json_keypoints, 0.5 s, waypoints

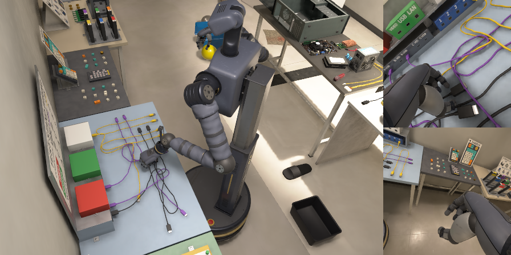R 367 -398 294, -9 18 -98, 90 43 0, 16, tips 15 25 125, 15 69 126, 7 43 74, -10 40 66, -22 39 60. L 280 335 15, 5 -5 -100, -70 -71 0, 18, tips 15 -24 124, 15 -69 125, 6 -44 74, -10 -40 66, -22 -39 60. Base. Camera -358 1142 1423, 30 -60 -74, -87 -49 5
{"right": {"points": [377.0, -418.7, 412.1, 350.4, -405.4, 294.4, 382.9, -389.8, 294.4], "thumb": [14.7, 24.9, 124.6], "index": [15.1, 68.8, 125.5], "middle": [6.6, 43.0, 73.6], "ring": [-9.8, 40.4, 65.8], "little": [-21.6, 39.4, 59.8]}, "left": {"points": [274.1, 340.6, 135.1, 266.8, 321.2, 15.4, 293.3, 348.1, 15.4], "thumb": [15.0, -23.8, 124.4], "index": [15.0, -69.4, 125.3], "middle": [6.4, -43.8, 74.0], "ring": [-9.7, -40.2, 65.8], "little": [-21.6, -39.4, 59.6]}, "base": [0.0, 0.0, 0.000]}

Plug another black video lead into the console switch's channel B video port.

{"right": {"points": [377.1, -418.7, 412.0, 350.7, -405.3, 294.4, 382.8, -390.0, 294.3], "thumb": [14.8, 25.4, 124.2], "index": [14.9, 69.0, 125.5], "middle": [6.6, 43.2, 73.8], "ring": [-9.9, 40.4, 65.7], "little": [-21.3, 39.2, 59.3]}, "left": {"points": [283.8, 332.4, 135.8, 276.5, 313.0, 16.1, 303.1, 339.9, 16.1], "thumb": [15.0, -24.2, 124.4], "index": [14.6, -69.3, 125.3], "middle": [6.3, -43.7, 74.0], "ring": [-9.8, -40.3, 65.9], "little": [-21.4, -39.5, 59.3]}}
